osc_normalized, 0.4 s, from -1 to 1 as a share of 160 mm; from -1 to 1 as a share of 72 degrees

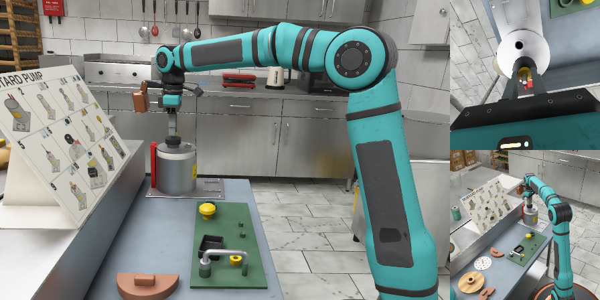R 430 -647 205, 0 0 -100, 34 94 0, 25. Camera 666 336 469, -38 -87 -31, -92 38 5

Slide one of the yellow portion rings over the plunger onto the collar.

[-0.001, -0.003, -0.026, 0.000, 0.000, 0.000, 0.63]
